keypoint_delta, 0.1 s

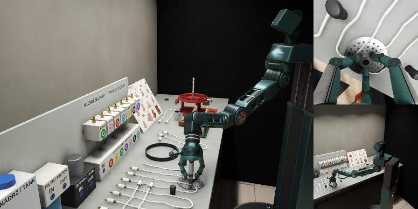R 141 612 969, 0 100 0, 16 0 99, 30, tips 0 -23 153, 21 12 153, -20 12 153. Base. Camera 637, 0 29 96, 100 1 0

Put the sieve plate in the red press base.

R500500500503500516497501484t500508496i488493494m512493494
